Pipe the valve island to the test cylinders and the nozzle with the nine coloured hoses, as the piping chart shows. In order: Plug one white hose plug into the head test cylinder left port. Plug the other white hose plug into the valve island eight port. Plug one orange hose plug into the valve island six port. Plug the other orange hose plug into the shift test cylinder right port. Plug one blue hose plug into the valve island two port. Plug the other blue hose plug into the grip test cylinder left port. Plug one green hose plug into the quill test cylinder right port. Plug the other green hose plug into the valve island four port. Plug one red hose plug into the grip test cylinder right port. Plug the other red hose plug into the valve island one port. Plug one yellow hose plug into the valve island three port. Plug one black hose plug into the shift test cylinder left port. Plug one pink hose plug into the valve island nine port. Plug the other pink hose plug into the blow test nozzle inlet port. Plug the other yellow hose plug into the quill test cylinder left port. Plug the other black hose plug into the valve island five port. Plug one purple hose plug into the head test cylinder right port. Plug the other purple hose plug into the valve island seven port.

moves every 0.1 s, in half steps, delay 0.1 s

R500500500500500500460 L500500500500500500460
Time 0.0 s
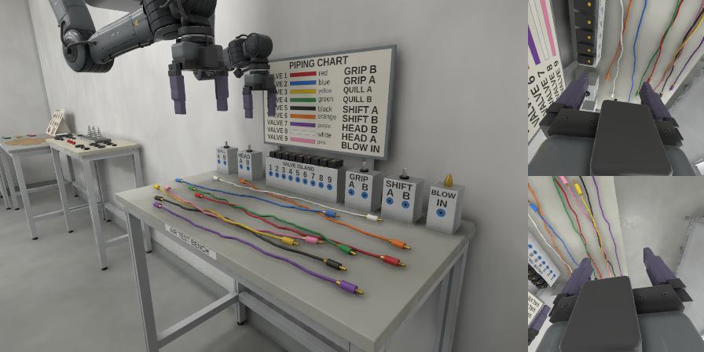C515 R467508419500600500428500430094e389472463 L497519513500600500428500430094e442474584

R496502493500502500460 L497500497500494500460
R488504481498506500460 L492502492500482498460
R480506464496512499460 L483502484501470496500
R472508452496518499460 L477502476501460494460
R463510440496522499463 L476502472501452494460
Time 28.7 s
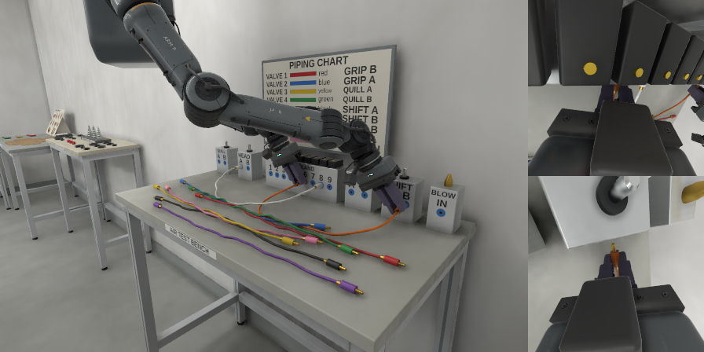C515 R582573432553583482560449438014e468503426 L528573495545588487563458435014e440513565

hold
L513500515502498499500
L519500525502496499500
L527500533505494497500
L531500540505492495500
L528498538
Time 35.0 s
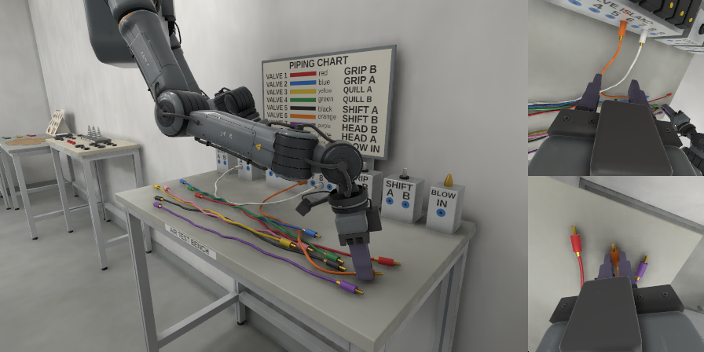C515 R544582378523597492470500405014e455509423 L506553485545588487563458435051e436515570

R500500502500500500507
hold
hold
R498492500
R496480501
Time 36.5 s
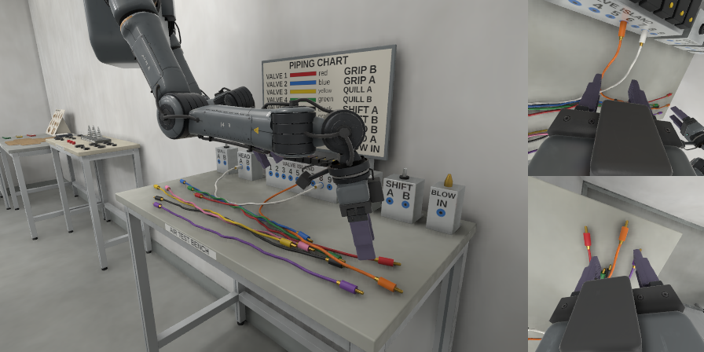C515 R544569378523597493470500405068e455510426 L506553485545588487563458435051e436515570

hold
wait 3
R505506495500510500460
R511512490500518500460
R511514488500524500460
R511516486500526500500
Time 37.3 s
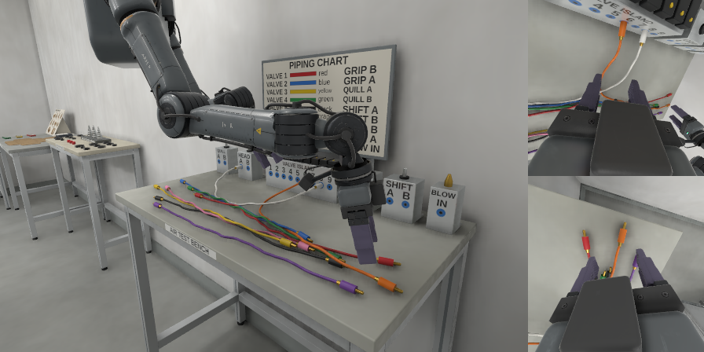C515 R545570377523597491464500407071e456510425 L506553486545588487563458435051e436515570

R511518486500528500460
R514516485500528500500
R513518487500528500500
R511518486498526500500
R509522488500524500500
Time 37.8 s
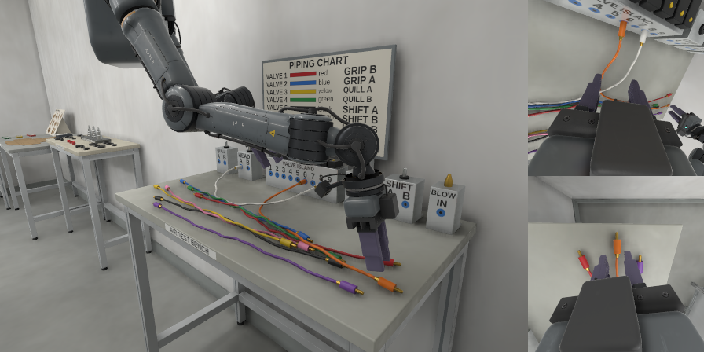C515 R549575373519597486441500420031e460506423 L506553485546588487563458435051e436515570

R508528492500520500500
R507532496
R502532499
R500520500
hold
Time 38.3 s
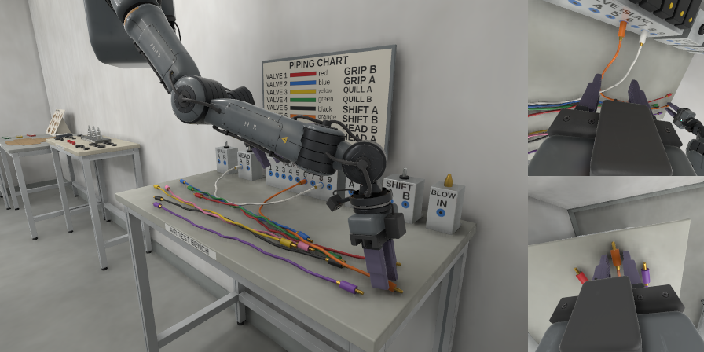C515 R551583371517597483430500429027e466502421 L506553486546588487563458435051e436515570

R500500500
R498500500500500500474
hold
hold
hold
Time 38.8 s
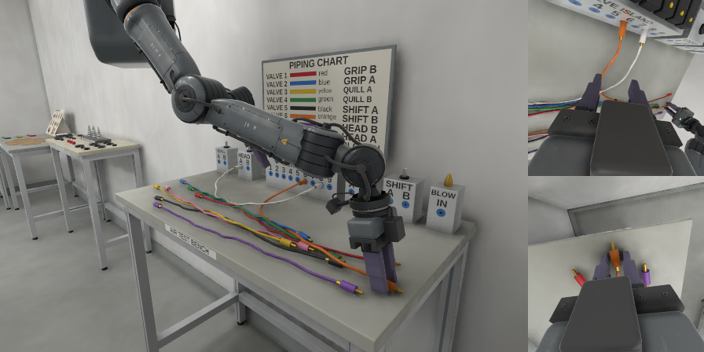C515 R551583371517597483430500429026e466502421 L506553486545588487563458435051e436515570

hold
hold
hold
hold
R500482500498496501500
R502462500496490501500
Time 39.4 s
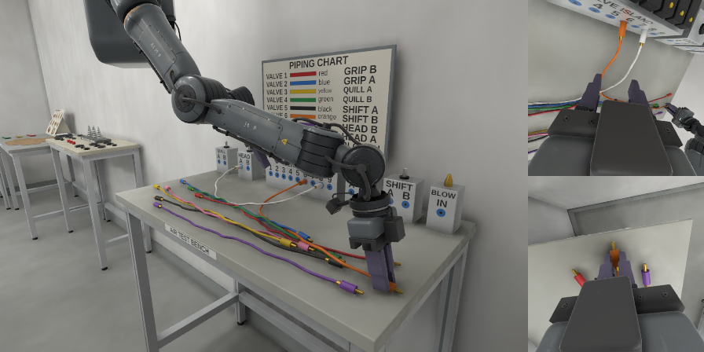C515 R551583371517597483430500429014e466502421 L506553485545588487563458435051e436515570

R505444505492476498500
R509436514486462499500
R518446535482454500500
R527462558482450498500
R532478571482450498500e478510499
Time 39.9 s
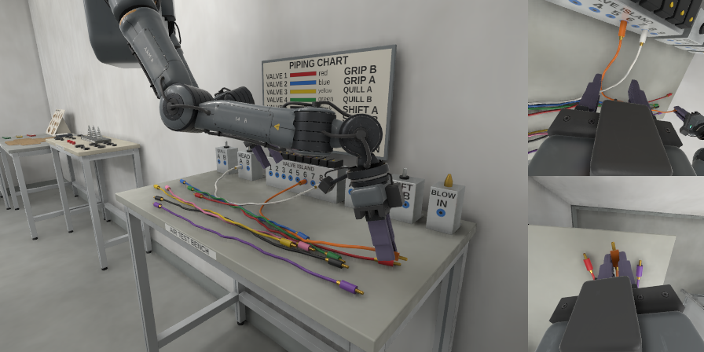C515 R553569375523595478452491413014e458507422 L506553485545588487563458435051e436515570

R533490576480450497500
R533494576480450497500
R533496578482450498500
R533496578482450500500
R535494578482450500500
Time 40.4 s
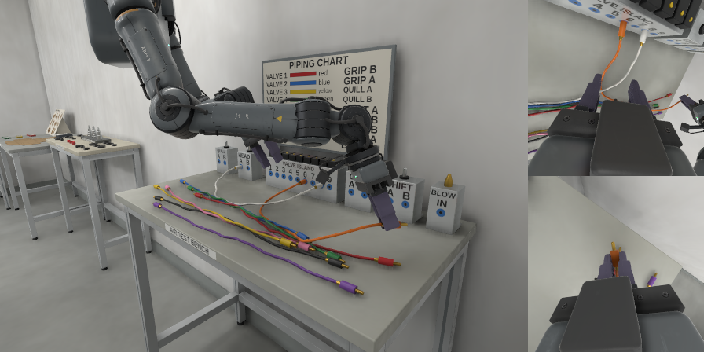C515 R562566396536590475497474403014e453509421 L506553486545588487563458435051e436515570

R535494578482450498500
R533494578482450498500
R533494578482450498500
R533494576482450498500
R533500570482454498500
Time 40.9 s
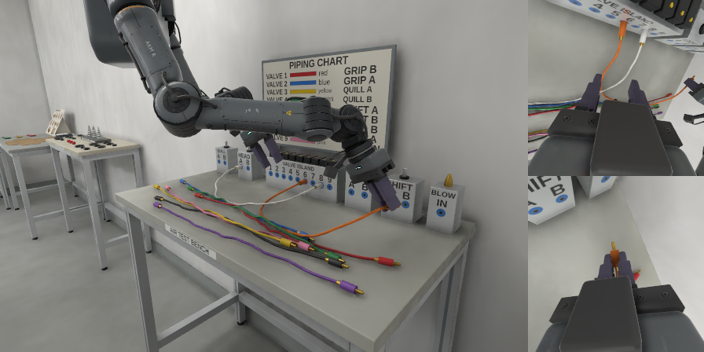C515 R571564417549585479540457419014e456507419 L506553486545588487563458435051e436515570

R531508559486462499500
R530522540492478498500
R528532527
R525534516
R519530509
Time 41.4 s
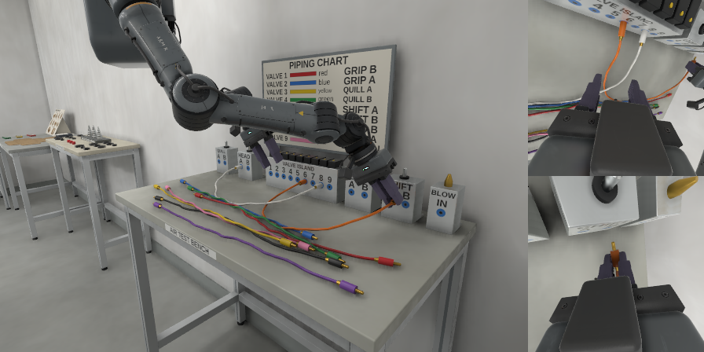C515 R580568431555582485560449438014e464503421 L506553485546588487563458435051e436515570

R510518502
hold
R500500500
hold
hold
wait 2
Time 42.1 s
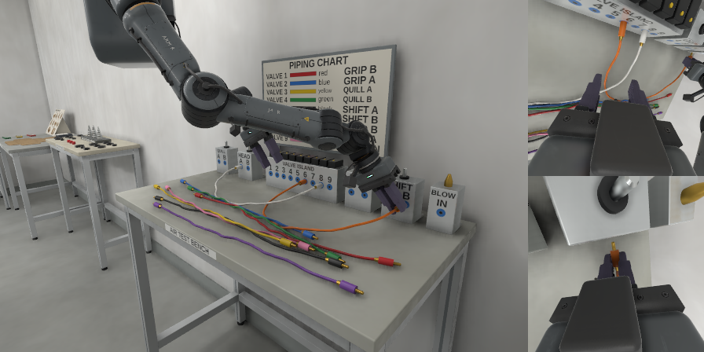C515 R583573432555582485560449438014e467503424 L506553486545588487563458435051e436515570

hold
R507500506500498500500
R511500513
R513498515
R511500513
R510500511500500498500
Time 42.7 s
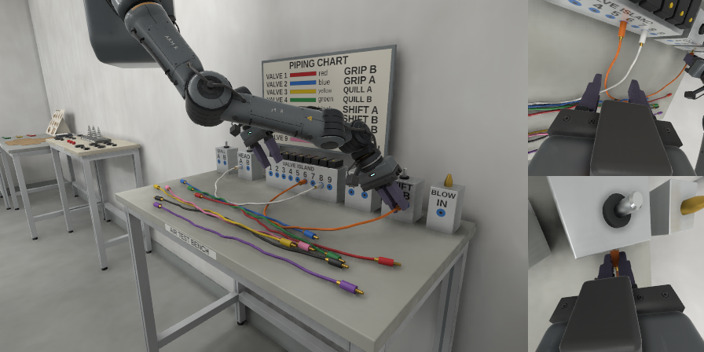C515 R584573435555582485560449439014e469502426 L506553485545588487563458435051e436515570

R513500513
hold
R510500511
hold
hold
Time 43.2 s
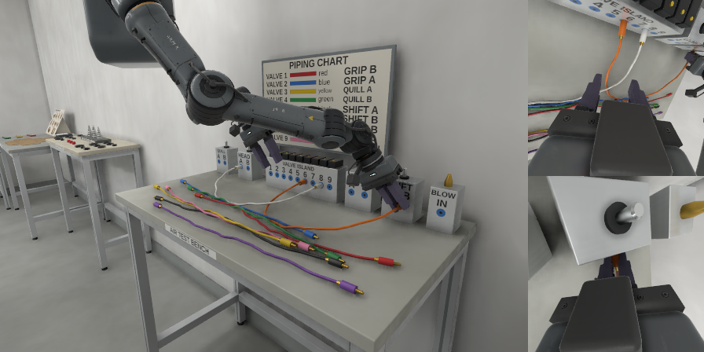C515 R585573436555582485560448439014e470502428 L505553485545588487563458435051e436515570

R512496517502496499500
R516494527503496497500
R524492537505496495500
R529490544508494494500
R530488546
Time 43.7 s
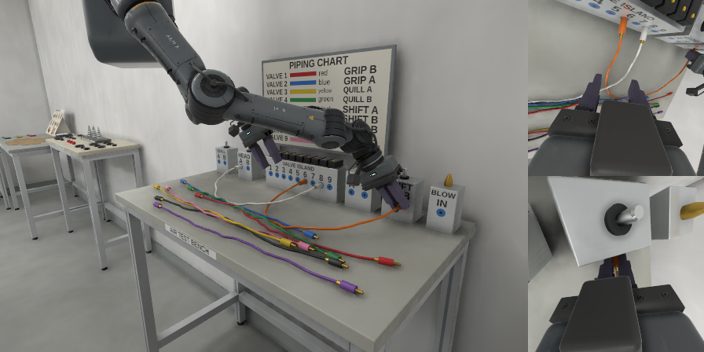C515 R586573436555582485560449439014e471501428 L505554484545588487563458435051e436515570

R529490542
R519494525503496495500
R506500508500498498500
R504502501500500500500 L506498508
R502502500
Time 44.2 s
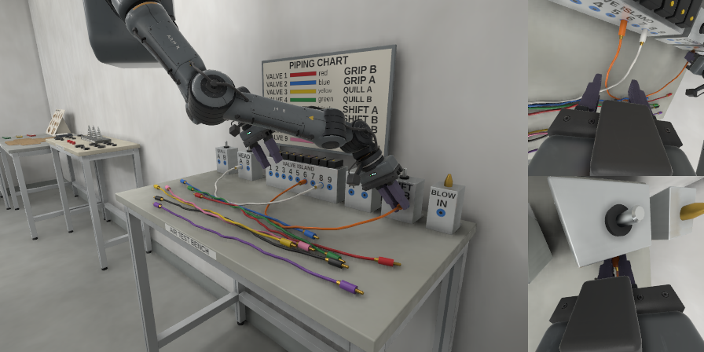C515 R586573436555582484560448439014e471501428 L506553485545588487563458435051e436515570

R506502508
R509500513502498500500
R511500515
R509500513
hold
hold
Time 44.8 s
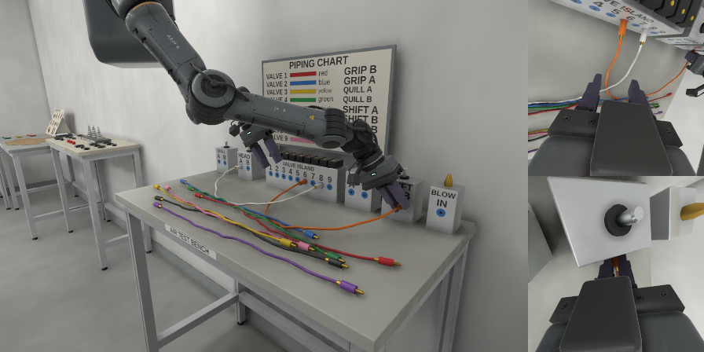C515 R586573436555582485560449439014e471501428 L505553485545588487563458435051e436515570

R512496517503498497500
R515494524503496495500
R521492534506494493500
R527488543508494492500
R528488546511494490500
R528490546513492487500
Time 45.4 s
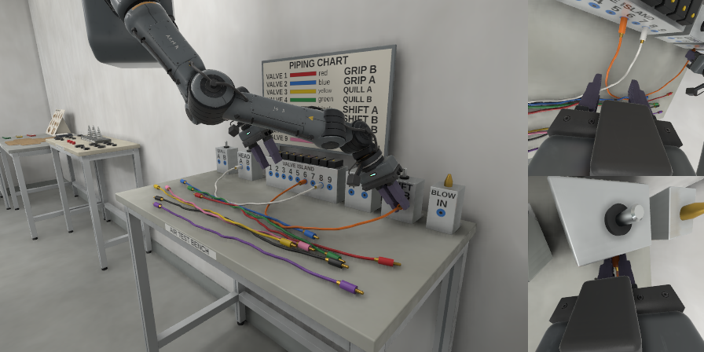C515 R586573436556582485560448439014e471501428 L505554484545588487563458435051e436515570

R529490544513492487500
R521488540513492489500
R524486539506488493500
R524486539500486500500
R523484540497490503500
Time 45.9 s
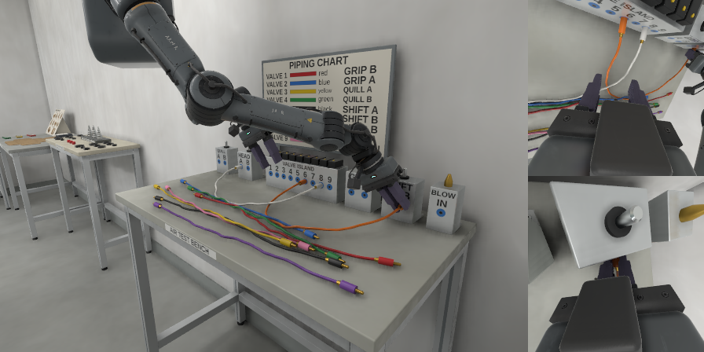C515 R587573437558580489559448438014e471502428 L505553484545588487563458435051e436515570

R521484540497496503500
R521484542498498501500
R521484542500500498500
R521486542508502492500
R523488542513500487500
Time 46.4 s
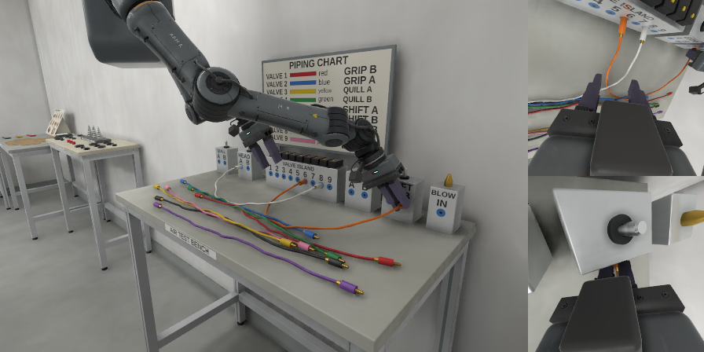C515 R586572437553583482561448440014e474500430 L505553484545588487563458435051e436515570

R523490542513494489500
R525488541508488492500
R525488541
hold
R525488541508492494500
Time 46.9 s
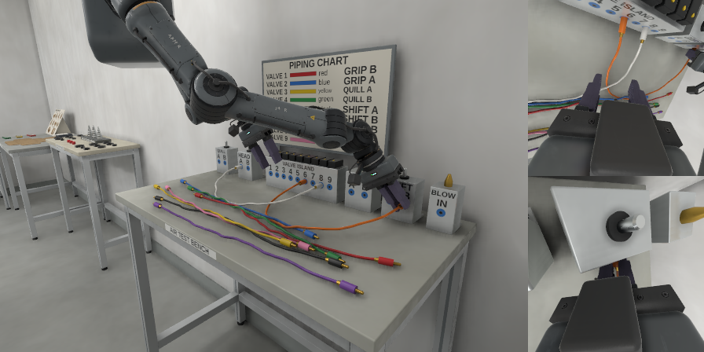C515 R587573437555582484559448439014e472501430 L505553484545588487563458435051e436515570

hold
hold
R511494521503496497500
R501498504500498500500
R497500497500500502500
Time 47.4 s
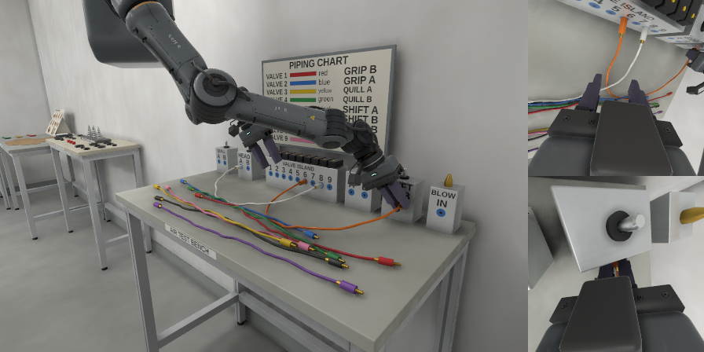C515 R587573437556582485560448439014e472501429 L505553485545588487563458435051e436515570

R497502497
R502500507502498500500
R507496514502498499500
R505498512
R502498507
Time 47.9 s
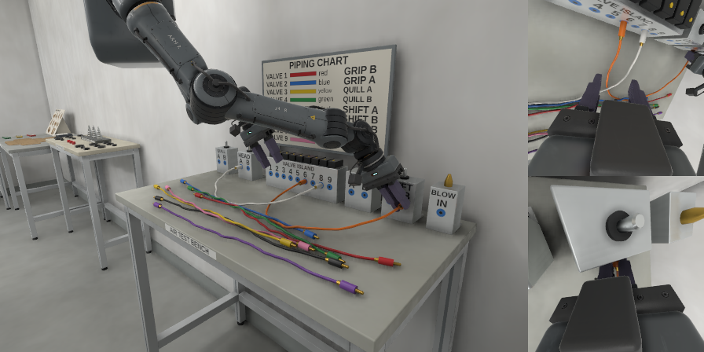C515 R587573437555582485560448439014e472501429 L506553485545588487563458435051e436515570

R501498504500500500500
hold
hold
R501498504500500500510
R501498504500500500505
hold
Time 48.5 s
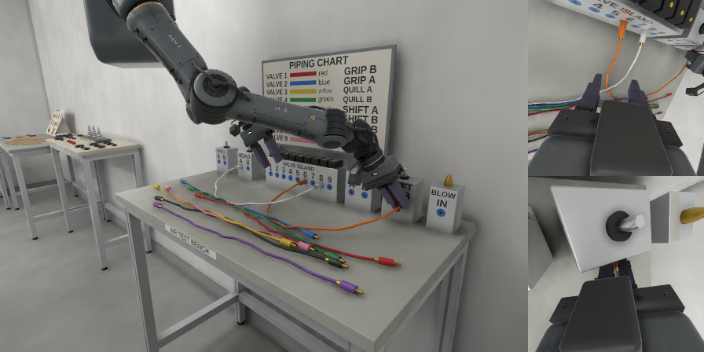C515 R587573437555582485560448439014e472501429 L506553485545588487563458435051e436515570

hold
R500498500
R494490501
R485482501
R483480502
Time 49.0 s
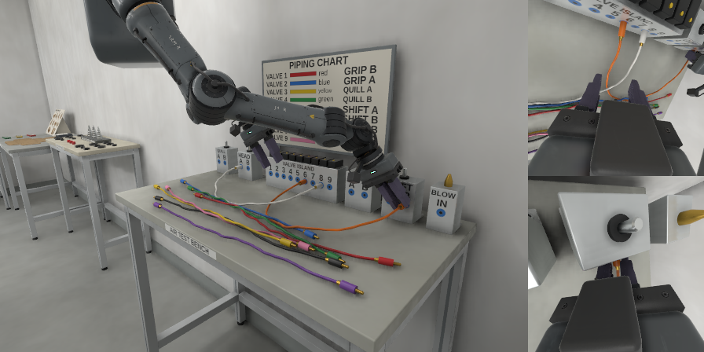C515 R586571438555582485560448439019e471501428 L506553486545588487563458435051e436515570

R487482503
R493486502
hold
hold
hold
L500498500
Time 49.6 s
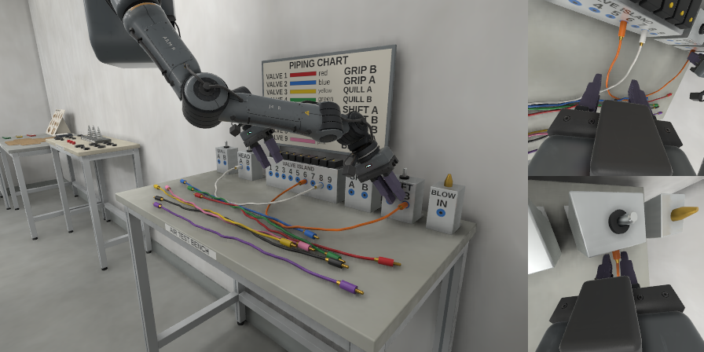C515 R583567438555582485560448439019e467503425 L506553485545588487563458435051e436515570

R500490500e500490500 L500490500e502490500
R500474500e500474500 L500474500e502472500
R502458500e500462500 L502458500e500460500
R502452500e499458498 L500452500e500458498
R500452500e499460498 L498452500e500460498
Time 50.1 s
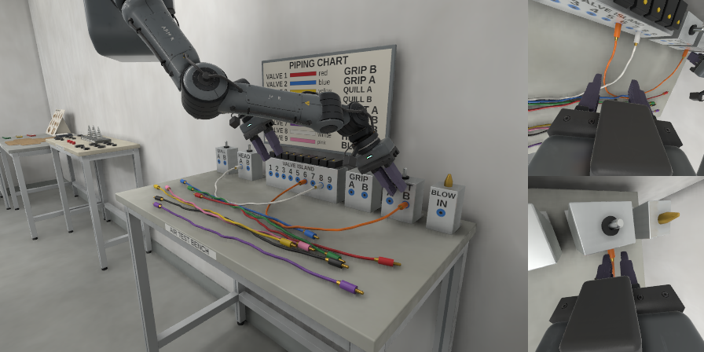C515 R583560438555582485560448439019e467498425 L506546486546588487563458435051e436510571

R500458500e498462500 L500458500e500460498
R500472500e500462502 L500470500e500460500
R500488500e501474502 L500488500e498474500
Le500490500
hold
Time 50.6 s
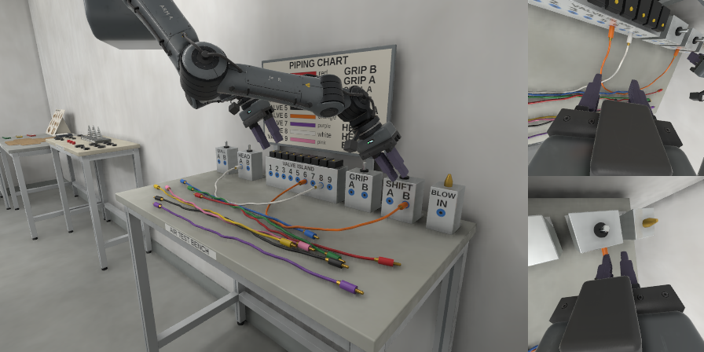C515 R583553438555582485560448439019e468488426 L506538485545588487563458435051e436500570

hold
hold
R489502495504508499540 L487504509500494502476
R475508492508520500540 L472512522501486506500
R459516490512534501540 L450522535502476511500
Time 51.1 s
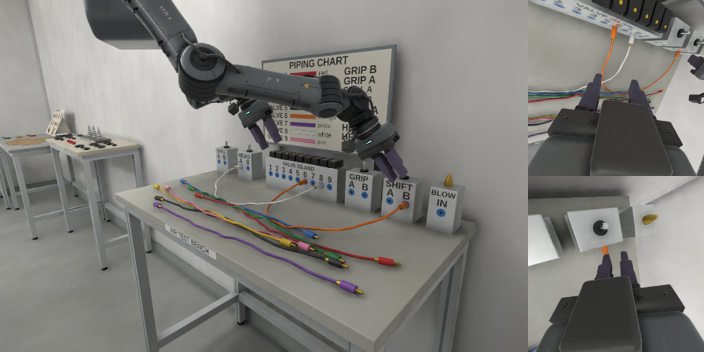C515 R582553437555582484557449435019e467488425 L504539487545589489566459437051e436500571

R448518486516544500540 L437528549501466515500
R443520482518548500540 L422534560500460516500
R441522482518550500536 L410538567502456519500
R440522484516550500500 L407540570503454521500
R440522484516550500500 L406540568501452521500
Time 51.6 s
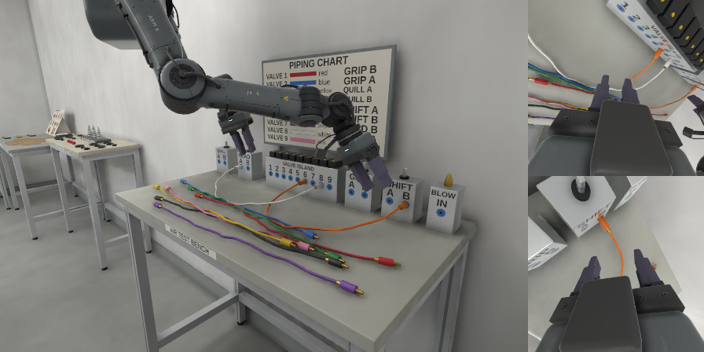C515 R567558433546586476523463410070e456495427 L484548502532595503589471465027e430502581

R440522484518552500500 L404540567501452521500
R442522486518550500500 L406540568503452521500
R442520486518550500500 L406540566503452521500
R440520484518550502500 L406538566501454521500
R438518485516550502500 L404538566501454521500
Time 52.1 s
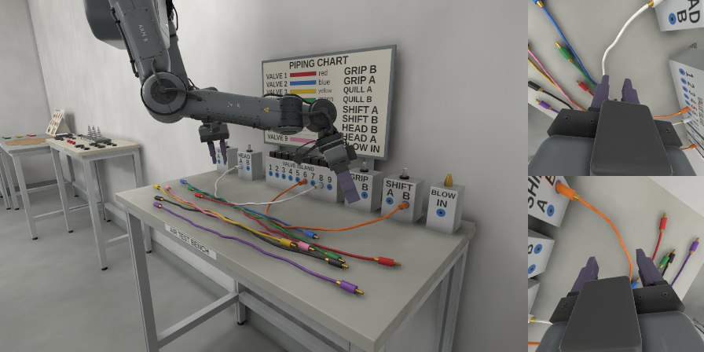C515 R550564429533590472476480405070e444501431 L457559521508599514599490509027e417504592

R437516487516550500500 L404536566501452521500
R438512485518550500500 L404532566501452521500
R440510486518550500500 L405526564502454519500
R442508486516550500500 L414518558502460517500
R443506488516546502500 L429510549503466515500
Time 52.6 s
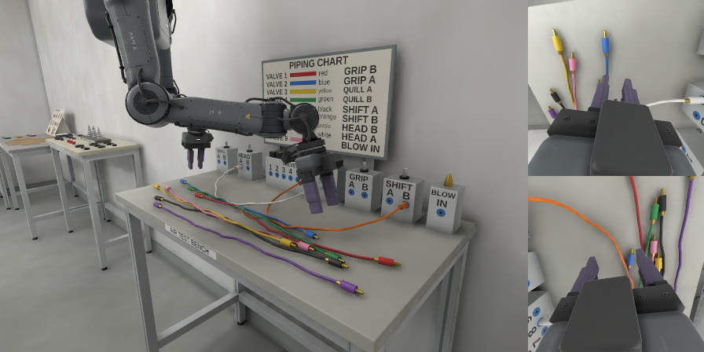C515 R533568425520595476434495425070e434505438 L431567539483598512586508551027e394503602

R457504490512534501500 L449506533502476511500
R475502494508522500500 L468504521501486506500
R488500497504512501500 L487502509501494502500
R496500499 L497500503
hold
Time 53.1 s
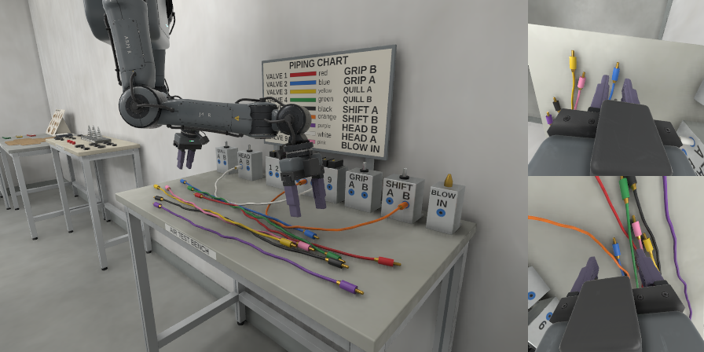C515 R524568423514597481418501443070e428506443 L420569546474596509575514565027e381499605

hold
hold
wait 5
L499510498503500497500
L497522495506500493500
L495534495511500490500
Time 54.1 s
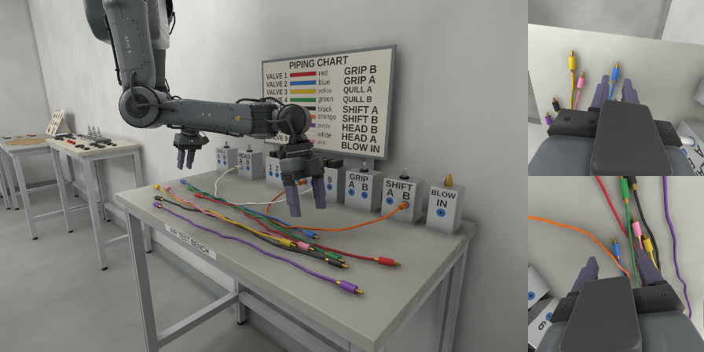C515 R525569423514597481418500443070e428506443 L420569546475596511575512565027e382500605

L495542495511500486500
L497542497509500490500
L497536497503500495500
L499530498
L500524500
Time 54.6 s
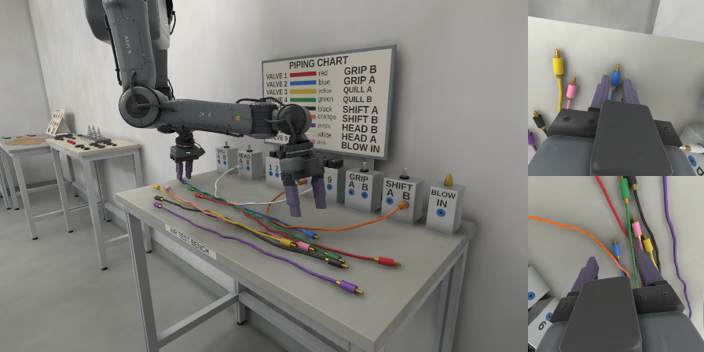C515 R525568423514597481418500443070e428506442 L419580545484597518576500565027e385501603

L500514500
hold
hold
L500500500500500500474
hold
hold
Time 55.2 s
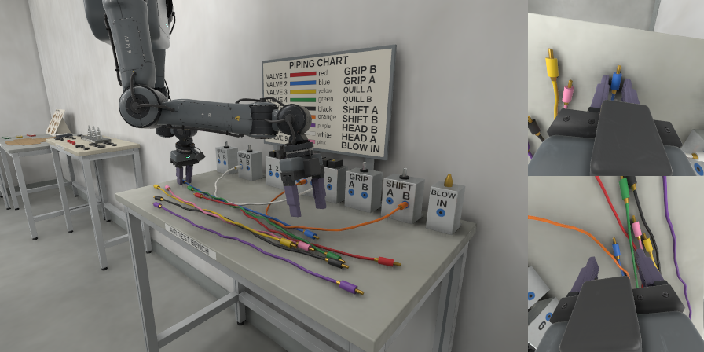C515 R524569423514597481418500443070e428506443 L419583545484597518576500565027e382501600

hold
hold
hold
hold
hold
L498482501496500499500
